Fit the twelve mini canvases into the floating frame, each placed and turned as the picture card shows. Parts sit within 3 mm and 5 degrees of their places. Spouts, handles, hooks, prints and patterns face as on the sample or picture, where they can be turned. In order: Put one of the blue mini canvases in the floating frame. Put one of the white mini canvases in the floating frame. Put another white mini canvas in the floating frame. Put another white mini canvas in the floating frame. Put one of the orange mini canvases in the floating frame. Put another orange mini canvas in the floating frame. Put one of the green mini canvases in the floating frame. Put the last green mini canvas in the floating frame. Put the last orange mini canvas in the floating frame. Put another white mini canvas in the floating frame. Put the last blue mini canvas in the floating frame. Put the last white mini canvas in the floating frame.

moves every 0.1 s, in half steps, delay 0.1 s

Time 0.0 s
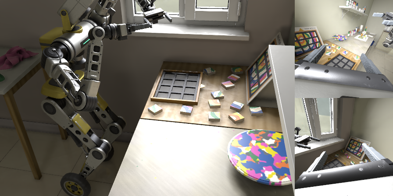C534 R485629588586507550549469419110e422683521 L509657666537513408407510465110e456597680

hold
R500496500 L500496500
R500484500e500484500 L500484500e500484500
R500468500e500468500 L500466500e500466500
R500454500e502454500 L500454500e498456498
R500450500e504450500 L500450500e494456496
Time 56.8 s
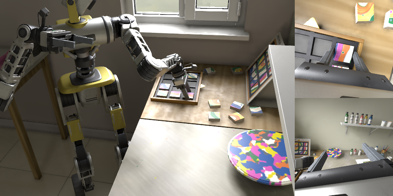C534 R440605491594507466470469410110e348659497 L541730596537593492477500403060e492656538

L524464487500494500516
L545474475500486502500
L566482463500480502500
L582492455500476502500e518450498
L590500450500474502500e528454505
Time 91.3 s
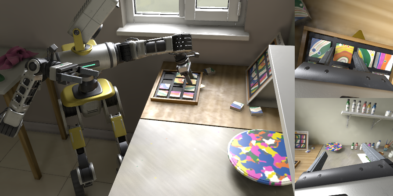C534 R440637491594507466470469410110e348692497 L549733630538592492477501403060e529645572

L502468500
L506462505500496500500
L515466514500490500516
L529472525500482502500
L542482537500474502500
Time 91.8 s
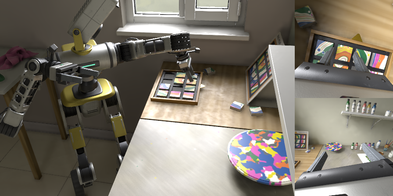C534 R440637491594507466470469410110e348692497 L551725632538592494482501402076e527643570

L551490548500468502500
L558496555500464504500
L560498555500462504500
L559500553500462502500
L559502553500464502500
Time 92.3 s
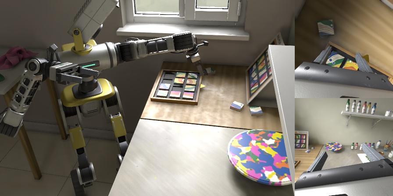C534 R440637491594507466470469410110e348692497 L566723645535593505514500401076e532646578

L558504555500464502500
L548512558500470502500
L536520558500480500500
L523524547500490500500
L512524534
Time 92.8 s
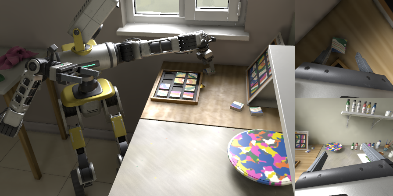C534 R440637491594507466470469410110e348692497 L578726660531594513539500408076e537653590

L504516517
L501506506
hold
hold
L498512500
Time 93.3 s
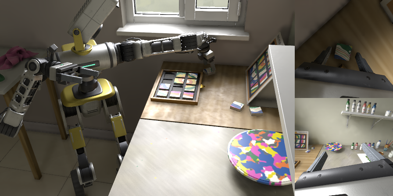C534 R440637491594507466470469410110e348692497 L579729664531594513539500408076e538654593

L498524498
L500524500
L500518500
L500512500
L500506500
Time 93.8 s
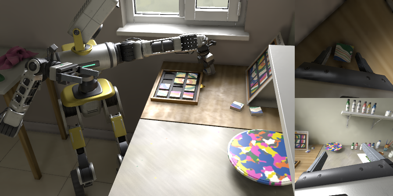C534 R440637491594507466470469410110e348692497 L579734664531594513539500408076e538655594

L500502500
hold
L500500500500500500474
hold
hold
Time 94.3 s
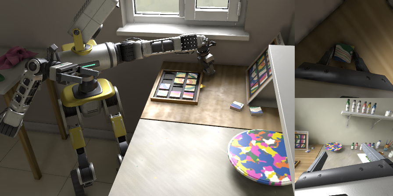C534 R440637491594507466470469410110e348692497 L579734664531594513539500408053e538655594

hold
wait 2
L500482500
L500464498
L497458488
L493460477
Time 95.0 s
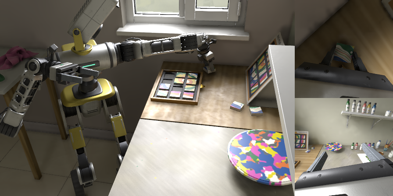C534 R440637491594507466470469410110e348692497 L579728663531594513539500408053e538653591

L481468458500494500500
L466478444500486500500
L448488440500476500500
L436496445500466500500
L430500446500462500500
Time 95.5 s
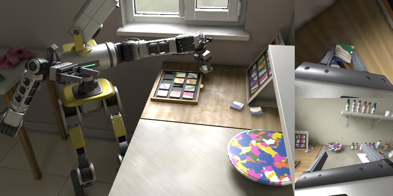C534 R440637491594507466470469410110e348692497 L568723649529594519554500416053e531649574

L428500446500462502500
L428500446500462502500
L428500446500462502500
L428502446500462502500
L429502448500462500500
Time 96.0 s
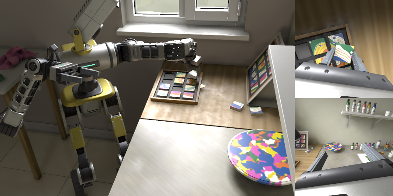C534 R440637491594507466470469410110e348692496 L548723634520594528580500441053e516648554

L430502446498462500500
L430502446498462500500
L435508450500464502500
L445512456500468502500e438504463
L459514467500476500500e454502477
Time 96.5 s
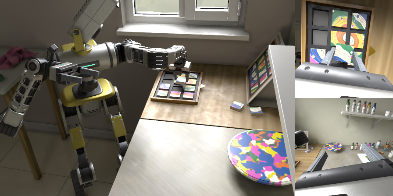C534 R440637491594507466470469410110e348692497 L531724620510594533595500470053e498649540

L472514481500484500500
L485510490
hold
hold
hold
hold
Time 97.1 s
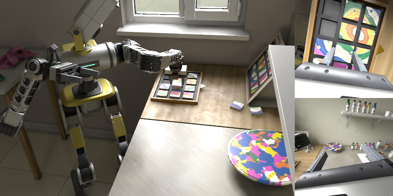C534 R440637491594507466470469410110e348692497 L527726618508594533597500477053e494649538

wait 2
L502500498
hold
L500500500
hold
L500502500
L500512500
L498524502
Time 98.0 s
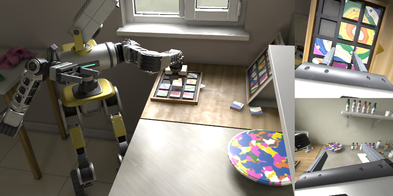C534 R440637491594507466470469410110e348692497 L527727617508594533597500477053e494650538

L498526502
L500520500498498500500
L500514500
L500510500
L500506500
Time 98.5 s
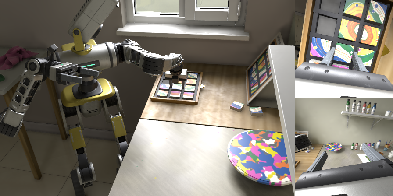C534 R440637491594507466470469410110e348692497 L527732618508594533598500478053e496653538

L500502500500500500510
L500502500500500500507
hold
hold
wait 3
L500484500
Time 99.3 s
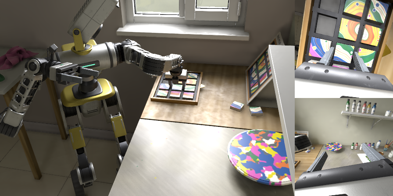C534 R440637491594507466470469410110e348692497 L527733618508594533598500478060e497653538

L502468498
L507462495500498500500
L517464490498492500516
L535474478496484502500
L550482465494476501500
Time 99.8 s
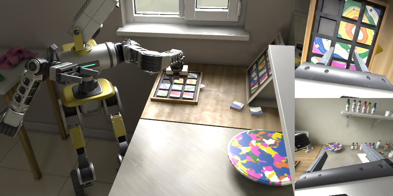C534 R440637491594507466470469410110e348692497 L530725616506595532598500482076e494649538

L561490459492470501500
L568496453490468501500
L572500452490466499500
L572502452490466499500
L570502451488466497500
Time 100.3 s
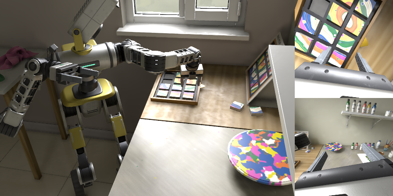C534 R440637491594507466470469410110e348692497 L547723604497597525599500510076e501652541

L570502451488466497500
L572502452490466497500
L572502452491466495500
L572500452491466495500
L572500452489466495500
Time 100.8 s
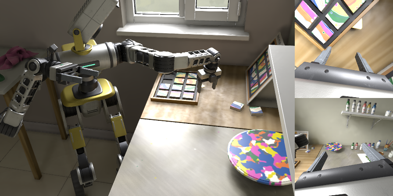C534 R440637491594507466470469410110e348692497 L566723591494599514591500541076e511655547

L572502452491466493500
L572502452491466493500
L572502452491466493500
L570506451491466493500
L565514455493468491500
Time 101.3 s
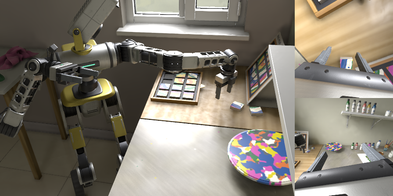C534 R440637491594507466470469410110e348692497 L586724578496600504574500568076e521659555

L559522462495474491500
L547526477496484496500
L533526490496492498500
L517516496
hold
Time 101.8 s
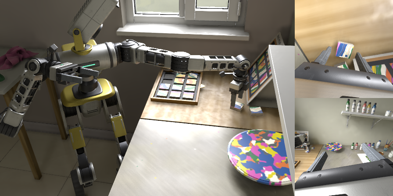C534 R440637491594507466470469410110e348692497 L598730571499600500561500579076e527665563

hold
hold
L502512500
L502524500
L502524502
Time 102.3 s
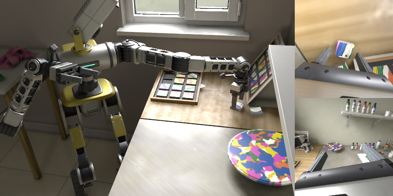C534 R440637491594507466470469410110e348692497 L599732571500600500561500579076e528666564

L500518500
L500512500
hold
L500502500
L500502500500500500474
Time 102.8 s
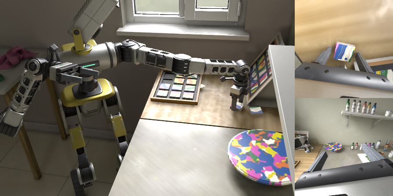C534 R440637491594507466470469410110e348692497 L599735571500600500561500579076e528668564

hold
hold
hold
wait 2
L500482500
L498464500
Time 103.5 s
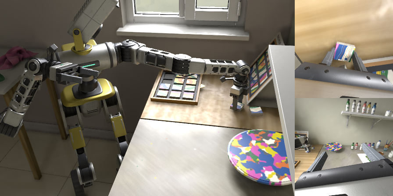C534 R440637491594507466470469410110e348692497 L599735571500600500561500579053e528667564

L490454501
L477458506500502500500
L463466528502512500500
L448474551502520500500
L438484568500526500500e469458472
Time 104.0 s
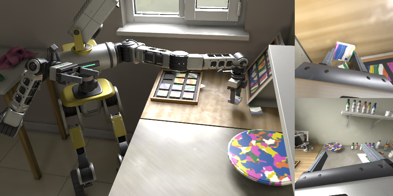C534 R440637491594507466470469410110e348692497 L593724575500600500566500575053e522659557

L431490575500530500500e474462479
L427494578502530502500
L429496581502530502500
L429498581502532502500
L431496579502530500500
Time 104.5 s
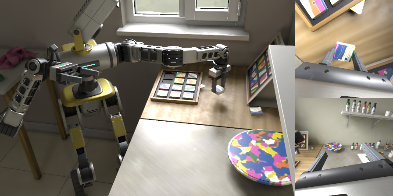C534 R440637491594507466470469410110e348692497 L574722595500600500584500555053e517650554

L436496571500528500500
L443496564500526502500
L458498548502520502500
L474498531502512500500
L486500515
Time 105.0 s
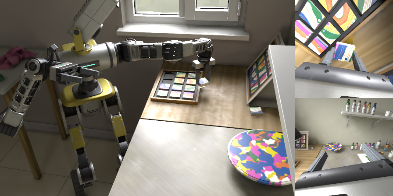C534 R440637491594507466470469410110e348692497 L559721612500600500594500535053e518646556

hold
hold
hold
R500496500 L502496500
R500486500e500486500 L502486500e502482504
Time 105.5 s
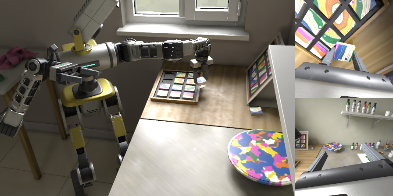C534 R440637491594507466470469410110e348692496 L558721613500600501594500534053e518646556

R500472500e500472500 L500472500e502466504
R500460502e500460500 L500460500e500458502
R500452500e502452496 L500450500e498456500
R500450500e504452496 L500450498e498456500
R500456500e502458498 L500456500e500458500
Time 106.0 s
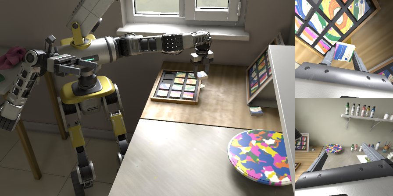C534 R440626491594507466470469410110e349681496 L558710613500600501594500534053e517635556

R500460500e500460500 L500462500e502460500
R500458500e500458500 L500460500e502458500
R500456500e500456500 L500456500e500456500
R500458500e500458500 L500458500e500458500
R500462500e500460500 L500460500e500460500
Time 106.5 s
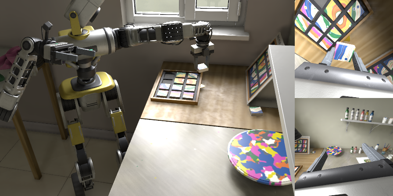C534 R440614491594507466470469410110e349669496 L558698613500600501594500534053e517623556

R500464500e500462500 L500462500e502462500
R500462500e500462502 L500462500e502462500
R500464500e498464504 L500466500e502460500
R500474500e496472504 L500476500e504466502
L500488500e502484502
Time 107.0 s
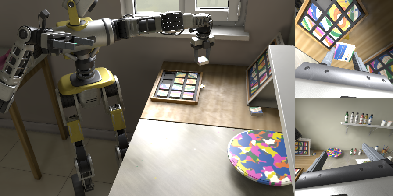C534 R440605491594507466470469410110e348660496 L558689613500600501594500534053e518613556

Le500498500
hold
hold
hold
L491506509500504500500
L480516520500508500500
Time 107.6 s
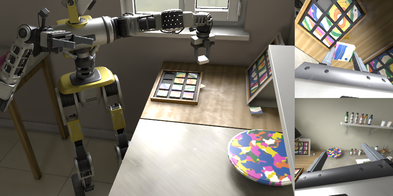C534 R440605491594507466470469410110e348659497 L558689613500600501594500534053e518613557

L466528534498514500500
L454538547498518500500
L447546557500522500500
L443550560502524500500
L441550562500524500500
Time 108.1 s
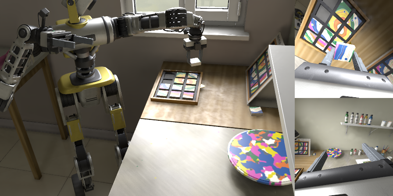C534 R440605491594507466470469410110e348659497 L547699624500600500598500518053e525614564

L441550562500524500500
L441550562500524500500
L439550562500526500500
L441550562502526500500
L443550562502524500500
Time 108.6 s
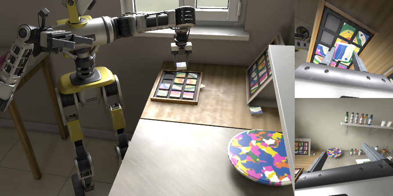C534 R440605491594507466470469410110e348659497 L531713641500600499600499495053e535620583

L445552556500522502500
L452552549500520500500
L466544536500516500500
L479532524500510500500
L491516511
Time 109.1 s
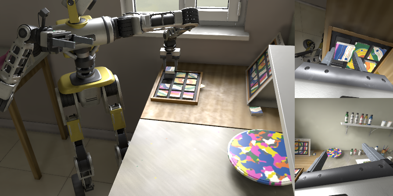C534 R440605491594507466470469410110e348659497 L518726654500600499598500478053e540628602

hold
hold
L500512500
L498526500
L500528500502500500500
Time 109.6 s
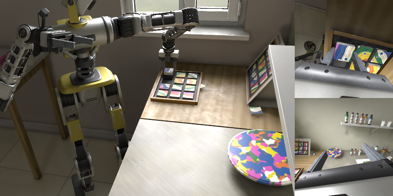C534 R440605491594507466470469410110e348659497 L518729655500600499597500477053e540629604

L500520498
L500514498
L500508500
L500506500
L500502500500500500510
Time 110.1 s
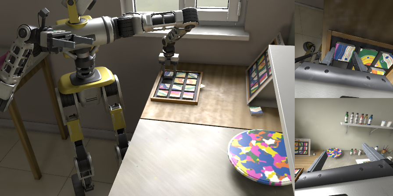C534 R440605491594507466470469410110e348659497 L518733655500600500597500477053e540630606

L500500500500500500507
hold
hold
hold
hold
L500484500
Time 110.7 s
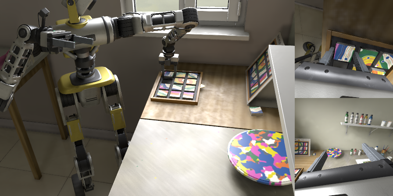C534 R440605491594507466470469410110e348659497 L518734655500600500597500477060e540630606

L502468498
L509462493500504500500
L518464482502508498540
L534472464504514498540
L552480447506520499540
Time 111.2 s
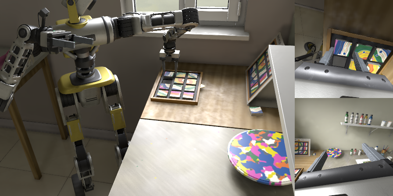C534 R440605491594507466470469410110e348659496 L520725652501600502596500473081e539626595

L566488433508526497511
L572492428508528497500
L575494424509530495500
L577496424509530495500
L575498424507530495500
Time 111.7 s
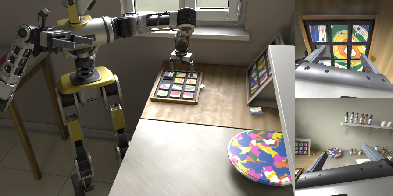C534 R440605491594507466470469410110e348659496 L539723633505600508586500450107e531620573

L577498426507530495500
L577498426507528493500
L575498426507528493500
L568496429507526493500
L561496438505524494500
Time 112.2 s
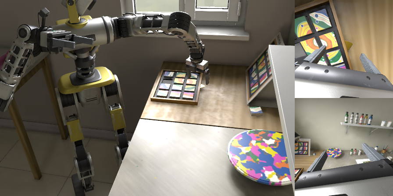C534 R440605491594507466470469410110e348659496 L559722613513598513570500428107e523620559

L545498455502518496500
L527500473502512496500
L513500487
hold
hold
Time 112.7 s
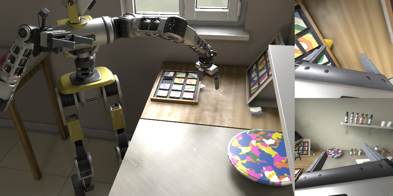C534 R440605491594507466470469410110e348659497 L568722604518597514561500420107e521622556

hold
hold
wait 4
R500504500
R500510500e500510500 Le498502500
R500516500e500516500 L498498500e494504497
